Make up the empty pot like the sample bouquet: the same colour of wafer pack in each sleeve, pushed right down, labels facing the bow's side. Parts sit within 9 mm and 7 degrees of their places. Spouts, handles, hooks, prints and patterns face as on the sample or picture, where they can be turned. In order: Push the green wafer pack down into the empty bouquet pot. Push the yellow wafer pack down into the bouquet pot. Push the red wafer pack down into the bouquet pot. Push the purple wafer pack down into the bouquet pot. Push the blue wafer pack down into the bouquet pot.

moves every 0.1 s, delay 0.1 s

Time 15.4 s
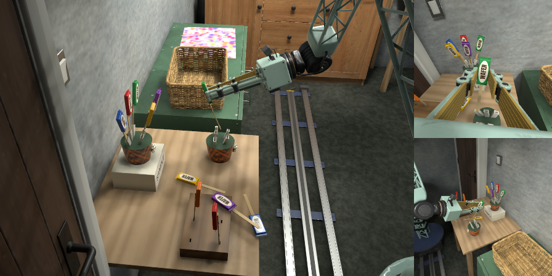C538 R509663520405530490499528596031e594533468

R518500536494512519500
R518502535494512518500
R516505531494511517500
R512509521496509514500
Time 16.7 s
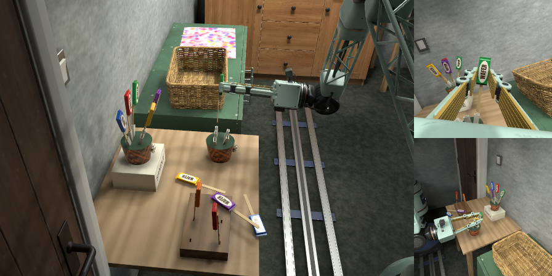C538 R520670538401495512509541591031e605564485

R498510496
R499510496
R500511494
R500513494
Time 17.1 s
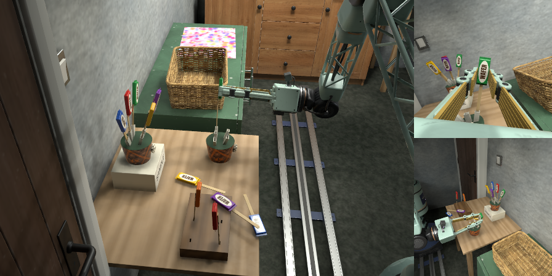C538 R519673536401495511509541591031e604566486

R499515494
R499515494
R499512494
R499509496
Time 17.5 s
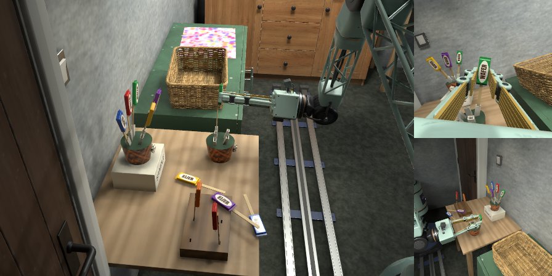C538 R519678534401495512509541591031e604570487

hold
R500503499
hold
hold
R499502499500500499517
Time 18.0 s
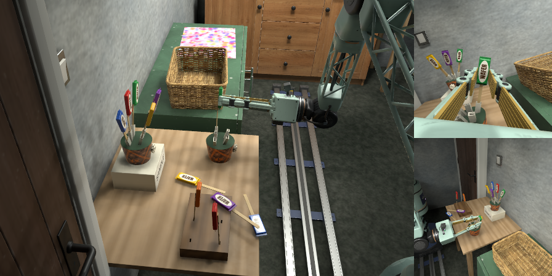C538 R519680533401495512509541591031e604572488

hold
hold
R500500500
hold
